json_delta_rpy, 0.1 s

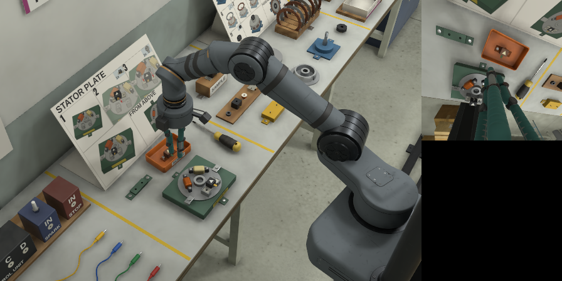R 647 105 92, 0 0 -100, 93 -37 0, 21. Base. Camera -126 826 1274, 45 -51 -73, -74 -67 1

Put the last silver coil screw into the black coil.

{"arm": {"position": {"x": 12.8, "y": 2.6, "z": -1.2}, "rotation": {"roll": 0.0, "pitch": -0.3, "yaw": 10.7}}}
